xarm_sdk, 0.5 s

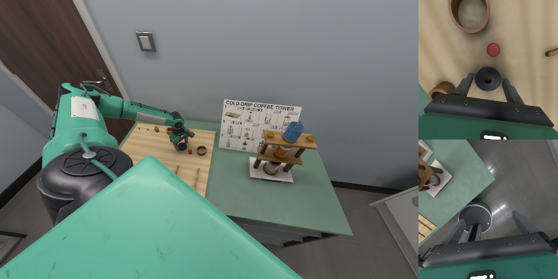R 487 -311 1148, 0 0 -100, 0 -100 0, 110. L 450 532 771, 0 -1 -100, -100 -1 0, 69. Base. Head 38 49. Camera 115 49 1477, 51 41 -76, 62 -78 0
right.set_servo_cartesian([486.6, -311.1, 1148.4, -180.0, 0.1, 0.0])
right.set_gripper_position(850)
left.set_servo_cartesian([450.3, 532.0, 771.3, -179.7, -0.3, -89.7])
left.set_gripper_position(531)
base.move(0.0, 0.0, 0.0)
head.move(38.3, 48.9)

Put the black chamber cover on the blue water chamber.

right.set_servo_cartesian([486.5, -310.9, 1148.5, -179.9, 0.1, 0.0])
left.set_servo_cartesian([451.1, 531.0, 789.0, -179.8, -0.4, -89.7])
left.set_gripper_position(402)
base.move(-0.1, 0.0, 0.0)
